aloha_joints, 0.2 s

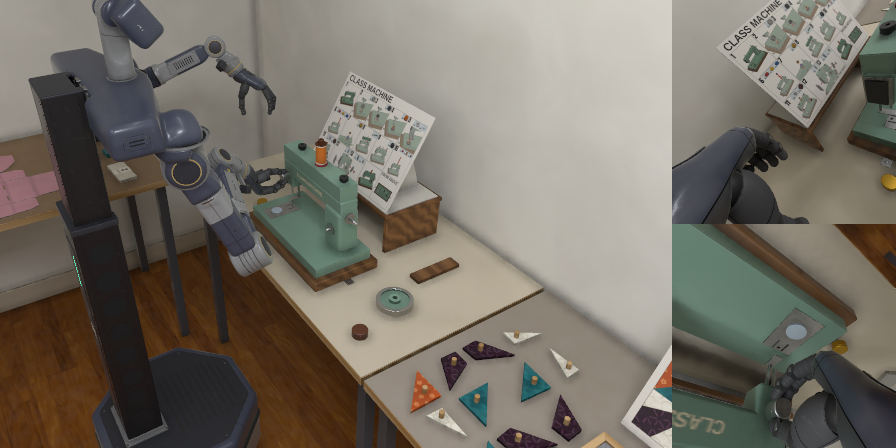R joints 15 26 -84 111 -21 -86 -101, 444 27 955, 100 1 0, -1 26 -97, 16, tips 13 31 124, 26 60 124, 10 64 124, -10 43 56, -22 42 51. L joints 71 76 -68 93 90 -75 -11, 502 300 1053, -3 -11 -99, -86 50 -3, 69, tips 15 -5 124, 21 -89 126, 4 -89 126, -13 -89 122, -27 -89 109. Torso joints 596. Base. Camera -302 -1429 1879, 45 70 -56, 84 -54 1
[1.232, 1.327, -1.186, 1.617, 1.566, -1.314, -0.185, 0.72, 0.015, -0.005, 0.124, 0.021, -0.089, 0.126, 0.004, -0.089, 0.126, -0.013, -0.089, 0.122, -0.027, -0.089, 0.109, 0.255, 0.446, -1.468, 1.935, -0.374, -1.497, -1.767, 0.17, 0.013, 0.031, 0.124, 0.026, 0.060, 0.124, 0.010, 0.064, 0.124, -0.010, 0.043, 0.056, -0.022, 0.042, 0.051, 0.596, 0.000, 0.000, 0.000]

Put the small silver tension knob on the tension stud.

[1.228, 1.326, -1.187, 1.611, 1.566, -1.313, -0.187, 0.72, 0.015, -0.005, 0.124, 0.021, -0.089, 0.126, 0.004, -0.089, 0.126, -0.013, -0.089, 0.122, -0.027, -0.088, 0.109, 0.252, 0.463, -1.446, 1.913, -0.358, -1.477, -1.771, 0.01, 0.023, 0.072, 0.103, 0.021, 0.040, 0.116, 0.005, 0.043, 0.115, -0.010, 0.043, 0.055, -0.021, 0.041, 0.052, 0.596, 0.000, 0.000, 0.000]
